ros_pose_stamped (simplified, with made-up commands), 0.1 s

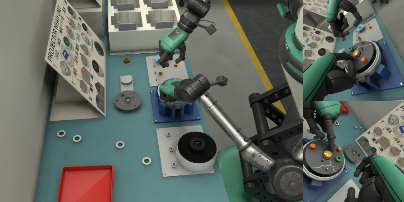R 469 -90 909, 0 0 -100, 84 54 -1, 15, tips 18 26 106, 17 68 108, 7 43 74, -10 41 66, -22 39 59. L 456 80 882, 6 -9 -99, -43 90 -11, 0, tips 33 -78 94, 29 -114 120, 5 -40 64, -10 -37 59, -22 -37 54. Base. Camera 503 860 1672, 3 -71 -71, -100 -4 0
right_pose: {position: {x: 0.4693, y: -0.0904, z: 0.9086}, orientation: {x: -0.480, y: -0.878, z: 0.002, w: 0.002}}
right_gripper: {position: 0.0146}
right_thumb: {thumb_x: 0.0176, thumb_y: 0.0258, thumb_z: 0.1063}
right_index: {index_x: 0.0171, index_y: 0.0677, index_z: 0.1079}
right_middle: {middle_x: 0.0066, middle_y: 0.0431, middle_z: 0.0741}
right_ring: {ring_x: -0.0097, ring_y: 0.0407, ring_z: 0.0656}
right_little: {little_x: -0.0215, little_y: 0.0390, little_z: 0.0594}
left_pose: {position: {x: 0.4565, y: 0.0803, z: 0.8824}, orientation: {x: -0.221, y: 0.974, z: -0.052, w: 0.018}}
left_gripper: {position: 0.0000}
left_thumb: {thumb_x: 0.0325, thumb_y: -0.0777, thumb_z: 0.0944}
left_index: {index_x: 0.0295, index_y: -0.1142, index_z: 0.1196}
left_middle: {middle_x: 0.0055, middle_y: -0.0401, middle_z: 0.0640}
left_ring: {ring_x: -0.0098, ring_y: -0.0374, ring_z: 0.0586}
left_little: {little_x: -0.0221, little_y: -0.0371, little_z: 0.0542}
base: {forward: 0.0000, left: 0.0000, turn_left: 0.000}

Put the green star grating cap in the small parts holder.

right_pose: {position: {x: 0.4780, y: -0.0418, z: 0.9083}, orientation: {x: -0.495, y: -0.869, z: -0.002, w: 0.001}}
right_gripper: {position: 0.0151}
right_thumb: {thumb_x: 0.0175, thumb_y: 0.0259, thumb_z: 0.1062}
right_index: {index_x: 0.0175, index_y: 0.0676, index_z: 0.1079}
right_middle: {middle_x: 0.0066, middle_y: 0.0432, middle_z: 0.0742}
right_ring: {ring_x: -0.0097, ring_y: 0.0410, ring_z: 0.0652}
right_little: {little_x: -0.0213, little_y: 0.0390, little_z: 0.0594}
left_pose: {position: {x: 0.4561, y: 0.0800, z: 0.8716}, orientation: {x: -0.221, y: 0.975, z: -0.027, w: 0.013}}
left_thumb: {thumb_x: 0.0324, thumb_y: -0.0777, thumb_z: 0.0943}
left_index: {index_x: 0.0285, index_y: -0.1062, index_z: 0.1226}
left_middle: {middle_x: 0.0055, middle_y: -0.0400, middle_z: 0.0646}
left_ring: {ring_x: -0.0099, ring_y: -0.0375, ring_z: 0.0584}
left_little: {little_x: -0.0220, little_y: -0.0371, little_z: 0.0542}
base: {forward: 0.0000, left: -0.0001, turn_left: 0.000}
